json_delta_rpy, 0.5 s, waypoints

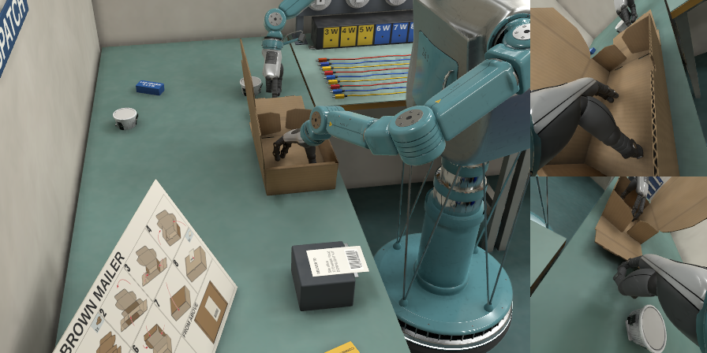R 429 -424 772, -3 -6 -100, 45 89 -6, 0, tips 33 78 94, 29 110 122, 6 41 64. L 478 -38 775, 2 -3 -100, -47 88 -3, 96, tips 15 12 122, 21 -106 124, 4 -107 126. Base. Camera 915 1273 1753, -21 -78 -59, -96 27 -1

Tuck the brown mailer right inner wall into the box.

{"right": {"position": {"x": 0.7, "y": 5.1, "z": 20.4}, "rotation": {"roll": -0.3, "pitch": 0.3, "yaw": 0.1}, "thumb": {"thumb_x": 0.8, "thumb_y": 0.2, "thumb_z": 0.9}, "index": {"index_x": 0.0, "index_y": 0.7, "index_z": -0.7}, "middle": {"middle_x": 0.5, "middle_y": -0.7, "middle_z": -0.2}}, "left": {"position": {"x": -2.4, "y": 4.5, "z": -14.2}, "rotation": {"roll": 1.5, "pitch": 1.3, "yaw": 0.2}, "grip": 0.92, "thumb": {"thumb_x": -0.2, "thumb_y": -4.9, "thumb_z": 1.0}, "index": {"index_x": -0.1, "index_y": -0.1, "index_z": 0.5}, "middle": {"middle_x": 0.3, "middle_y": 10.8, "middle_z": 2.4}}, "base": {"forward": 0.0, "left": 0.1, "turn_left": 0.0}}
